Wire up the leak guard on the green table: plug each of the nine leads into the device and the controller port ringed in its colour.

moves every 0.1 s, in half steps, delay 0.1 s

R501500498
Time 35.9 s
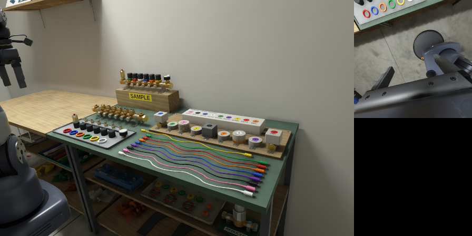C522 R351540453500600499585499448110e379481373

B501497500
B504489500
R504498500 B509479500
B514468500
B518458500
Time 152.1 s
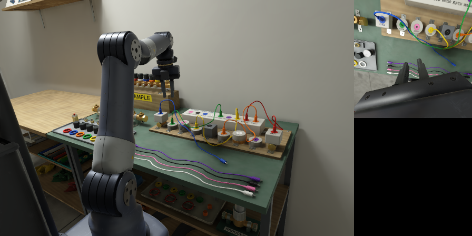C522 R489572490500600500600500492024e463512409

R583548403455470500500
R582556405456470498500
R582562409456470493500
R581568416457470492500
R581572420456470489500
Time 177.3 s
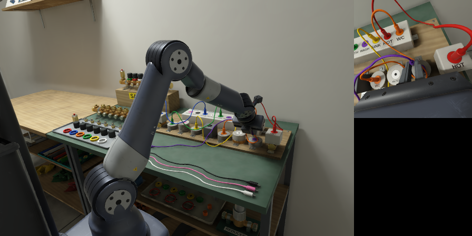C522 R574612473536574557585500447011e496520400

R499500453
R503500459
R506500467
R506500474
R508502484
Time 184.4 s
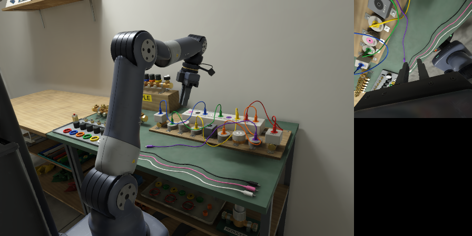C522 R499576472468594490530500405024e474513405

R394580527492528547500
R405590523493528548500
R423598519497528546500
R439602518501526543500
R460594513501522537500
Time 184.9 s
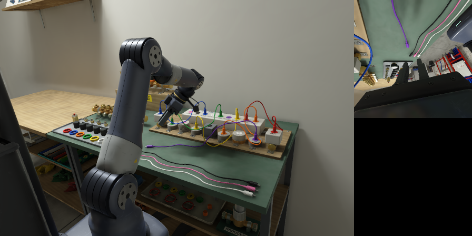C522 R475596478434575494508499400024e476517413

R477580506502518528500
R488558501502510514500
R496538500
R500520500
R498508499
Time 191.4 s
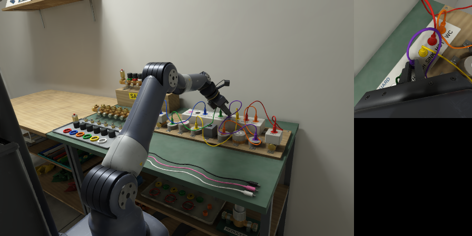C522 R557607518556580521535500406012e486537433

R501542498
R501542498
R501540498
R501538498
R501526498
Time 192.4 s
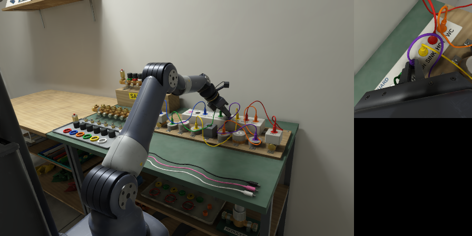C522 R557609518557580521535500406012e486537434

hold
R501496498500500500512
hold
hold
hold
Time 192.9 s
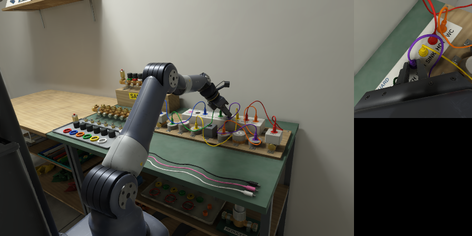C522 R557608518556580521535500406023e486537434

R496492495
R492476494
R485454490501498503500
R479432485499492506500
R477416475494480512500
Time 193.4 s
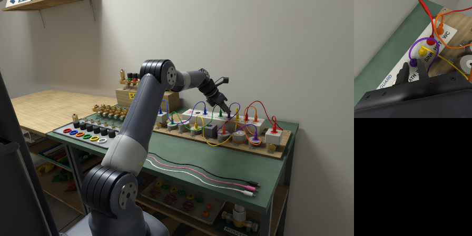C522 R555601517555581522537501407024e485535432

R478410464490468520500
R480414452485460524500
R482424439482456527500
R484442429479454528500
R488460422478454525500
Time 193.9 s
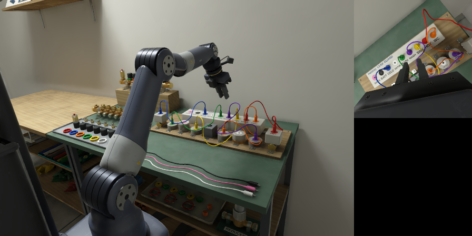C522 R550580505530592525565500424024e485525420

R492472415476454521500
R494486411474454520500
R494496407470454519500
R495504403470456514500
R497510400469456511500
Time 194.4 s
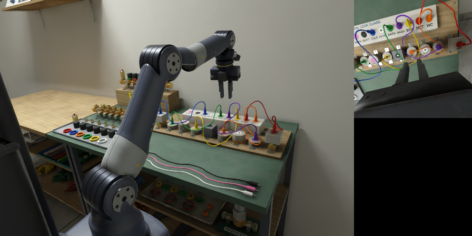C522 R548575482504599509591500458024e489523413

R497518400468456510500
R499524401465456507500
R498530398465454502500
R498534398466454501500
R499538401467456499500
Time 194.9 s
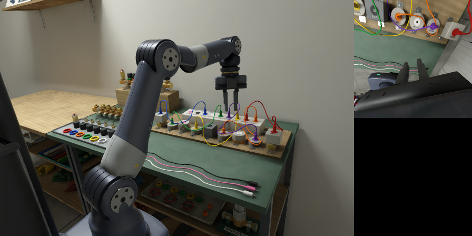C522 R548581455500598480600500499024e489519407

R502542404466456496500
R502544404466454492500
R501546411468454488500
R500548417471456487500
R500552421471456485500
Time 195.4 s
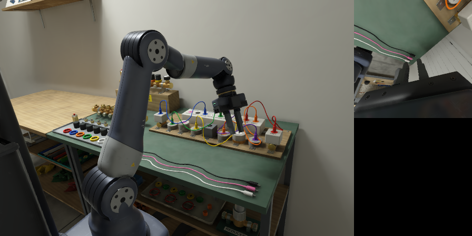C522 R548593430520588456591500541024e481513400

R501552427471454483500
R501552437472456479500
R501554445476456477500
R501550458480458478500
R500542473482464482500
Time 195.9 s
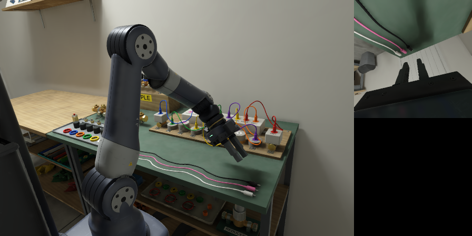C522 R549606414551571451570499572024e475509395

R498536486489476486500
R499532493495488493500
R500524496499494497500
R501514498
R501504498
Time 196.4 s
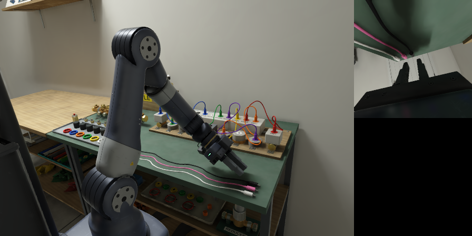C522 R548616410567561458553500585024e477511398

hold
hold
R514510489500500500494
R530522481
R533532479
R527532482
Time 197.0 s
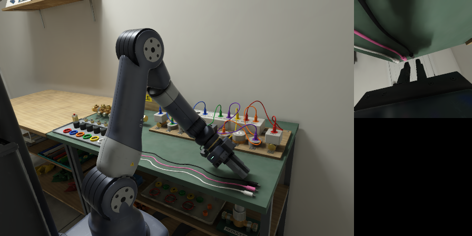C522 R552619408567561458553500585018e480512399

R517526489
R507518495
R501508498
hold
hold
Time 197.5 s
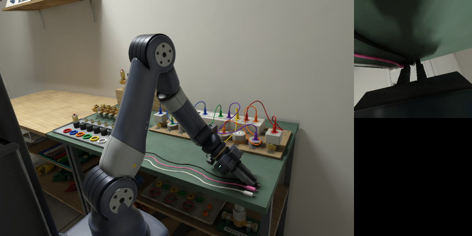C522 R556624406567561458553500585018e486515402

R498500499500500500483
hold
R500500500
hold
R501490498
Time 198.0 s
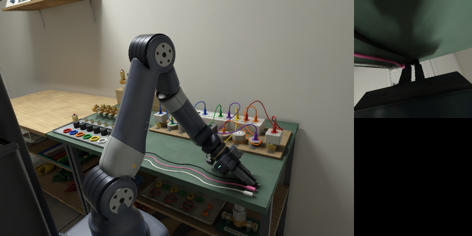C522 R556624405567560458553500585011e486515402

R503470499
R506446501503504504500
R512430504508512511500
R516424508515520519500
R519424516520528526500
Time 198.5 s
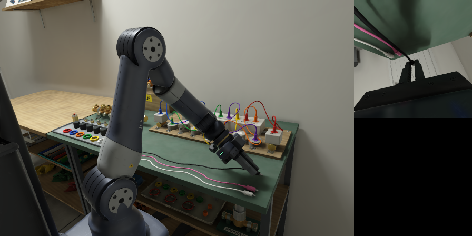C522 R558612406562566456558500581011e480511396

R519426525526532529500
R514434534529532531500
R508442542532534530500
R502450548534534526500
R496456552536534523500
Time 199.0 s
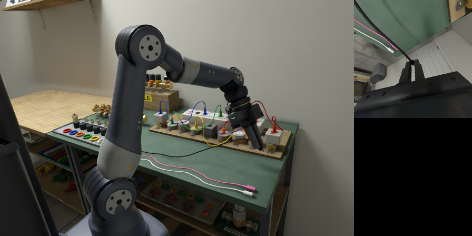C522 R561596414532586461578500563011e481510391

R491460556537534521500
R489464562537534519500
R484468566538534517500
R480472570542534515500
R476474573542534510500
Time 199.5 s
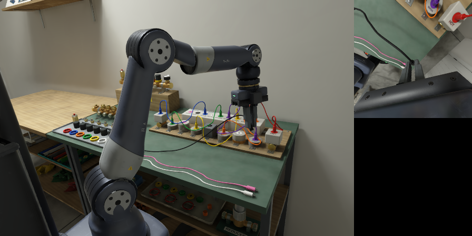C522 R558585432503600491595500532011e486512392

R472478578543536508500
R467482582544536507500
R465488586543534504500
R461492590543534499500
R457498597542534497500
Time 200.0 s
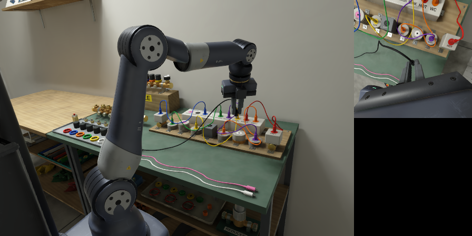C522 R551580452499597526600500502011e482510390

R453504602543534495500
R450514607539530493500
R447526608530524493500
R447546603518516496500
R453568593508506497500
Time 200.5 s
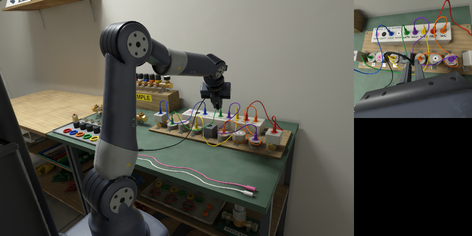C522 R537584482516581557596501472011e473507390

R466576570
R482576540
R492558516
R496538503
R498520499
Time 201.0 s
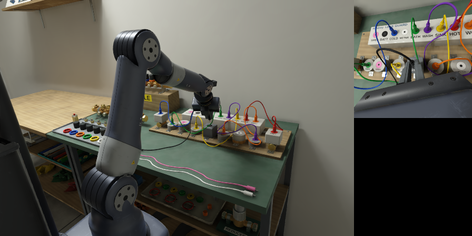C522 R531600496517580558596500471011e476512402

R501508498
hold
hold
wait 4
R498504499
R497510501
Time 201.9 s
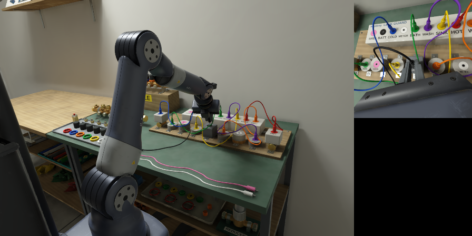C522 R531603496517580558596500471011e477513403

R500512500
R500512500
R499516497
R499518497
R499524497
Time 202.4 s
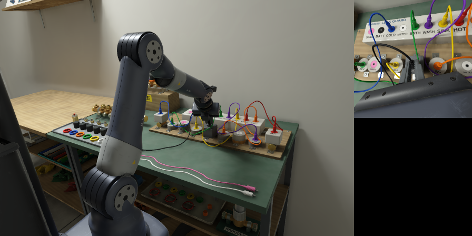C522 R531607496518579558596500471011e478513405

R499532497
R499536497
R499534497
hold
hold
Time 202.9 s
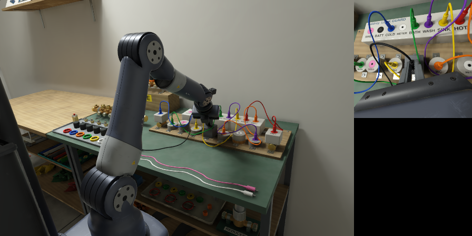C522 R531608496519577561596500471011e479514406

R498524499
R499512497
R499504497
R499498497
R499496497
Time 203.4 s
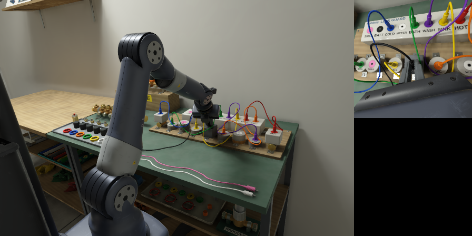C522 R531608496518579559596500471011e478514405

hold
hold
R499496497500500500513
hold
hold
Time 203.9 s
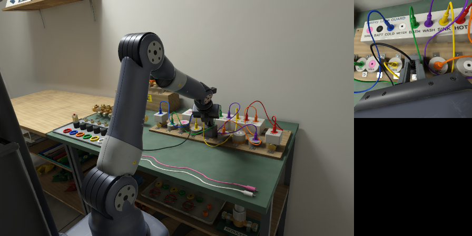C522 R531608496518579558596500471021e478514405

hold
R499492497
R497478492
R495458484497502501500
R491440478495504502500
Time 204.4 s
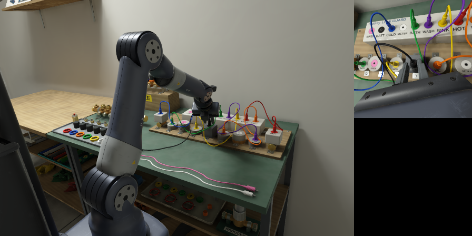C522 R530605495517580558596500471024e477513404

R484424474491510504500
R476414472482518509500
R466412474474524511500
R455418473468532515500
R447434473466534519500
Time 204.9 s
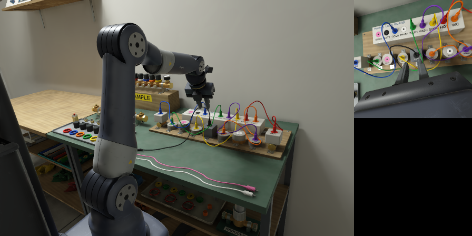C522 R525586489519587545591501459024e469508396

R437452474467536521500
R429472477468536524500
R423488479468536528500
R422504481471534530500
R420514481473534531500
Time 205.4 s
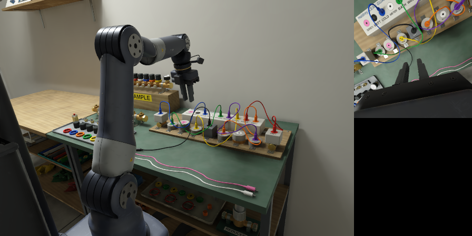C522 R506574482508599508570500429024e466509400

R417524482474534534500
R416534484477534536500
R416542484479534537500
R419546483481534537500
R422552485484534539500
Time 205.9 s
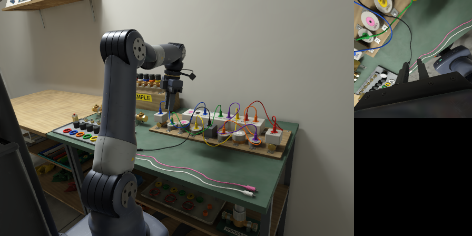C522 R484583478477597489544500410024e467511406

R424556486487536538500
R428560488489536539500
R436562490493534539500
R443564489495534540500
R449564490497536541500
